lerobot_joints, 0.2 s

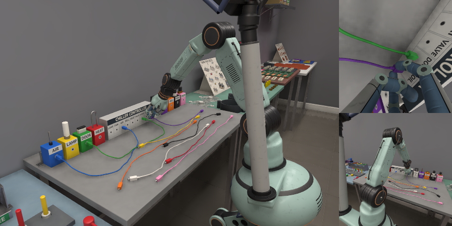R joints 10 17 109 30 14 -37, 558 -75 864, 51 0 -86, 86 1 51, 19, tips 0 28 100, 12 1 144, -12 1 143. Torso joints 149. Base. Camera -253 933 1354, 53 -77 -34, -82 -57 1
{"j1.pos": 9.9, "j2.pos": 16.9, "j3.pos": 109.1, "j4.pos": 30.0, "j5.pos": 13.9, "j6.pos": -37.2, "grip.pos": 13, "thumb_x.pos": 0.0, "thumb_y.pos": 28.4, "thumb_z.pos": 100.4, "index_x.pos": 11.9, "index_y.pos": 1.3, "index_z.pos": 143.6, "middle_x.pos": -11.7, "middle_y.pos": 1.1, "middle_z.pos": 143.4, "t1.pos": 149.1, "forward.pos": 0.0, "left.pos": 0.0, "turn_left.pos": 0.0}

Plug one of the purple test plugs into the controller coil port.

{"j1.pos": 9.7, "j2.pos": 17.4, "j3.pos": 108.2, "j4.pos": 28.9, "j5.pos": 14.2, "j6.pos": -35.9, "grip.pos": 3, "thumb_x.pos": 0.0, "thumb_y.pos": 28.3, "thumb_z.pos": 100.5, "index_x.pos": -6.0, "index_y.pos": -0.5, "index_z.pos": 134.7, "middle_x.pos": 5.3, "middle_y.pos": -0.9, "middle_z.pos": 134.4, "t1.pos": 149.1, "forward.pos": 0.0, "left.pos": 0.0, "turn_left.pos": 0.0}
